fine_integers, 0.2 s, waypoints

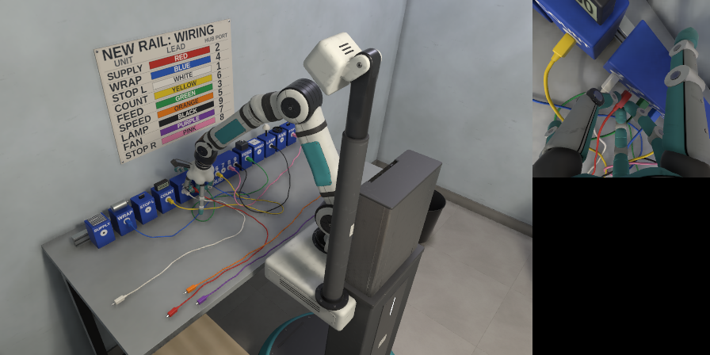R 629 105 64, 39 1 -92, -18 -98 -8, 11, tips 0 -14 147, 104 -34 137, 7 11 147, -9 11 146, -106 -34 135. Base. Camera -408 812 969, 57 -60 -57, -72 -69 1
62924,10514,6404,-30188,3039,-6067,1144,0,-1388,14676,10371,-3389,13705,726,1064,14652,-890,1132,14626,-10572,-3438,13521,0,0,0

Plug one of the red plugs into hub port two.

62997,10516,6426,-30184,2901,-6065,0,0,-588,14226,10834,-3529,13290,425,414,14253,-439,484,14226,-10492,-3428,13516,5,0,3
